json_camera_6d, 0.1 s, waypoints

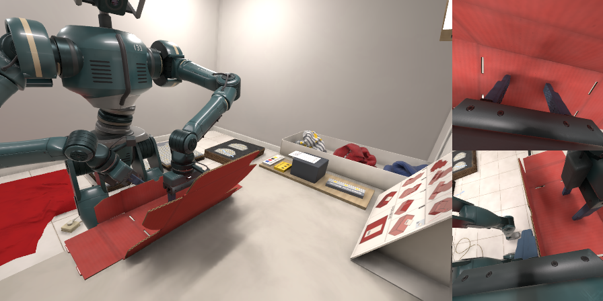R -270 104 666, 38 55 74, 74 30 -60, 0. L -132 170 659, -6 93 36, -66 23 -71, 70. Base. Camera 1223, 7 -93 -37
{"right": {"position": [-0.270, 0.104, 0.666], "rotation": [0.560, -0.775, 0.293, 0.737, 0.304, -0.604], "gripper": 0.000}, "left": {"position": [-0.132, 0.170, 0.659], "rotation": [0.744, 0.287, -0.603, -0.665, 0.231, -0.710], "gripper": 0.070}, "base": [0.000, 0.000, 0.000]}

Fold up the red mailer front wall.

{"right": {"position": [-0.257, 0.109, 0.655], "rotation": [0.542, -0.782, 0.307, 0.739, 0.270, -0.617], "gripper": 0.000}, "left": {"position": [-0.133, 0.177, 0.664], "rotation": [0.742, 0.293, -0.603, -0.668, 0.236, -0.706], "gripper": 0.070}, "base": [0.000, 0.001, 0.001]}
